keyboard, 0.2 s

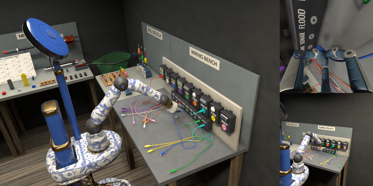R 184 1052 1535, 43 77 47, -82 55 -14, 1, tips 0 -9 130, 8 1 134, -8 1 134. Base. Camera 1930, -5 49 87, 99 10 0

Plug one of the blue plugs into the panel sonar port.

> d12 f9 w8 i1 e1 z3
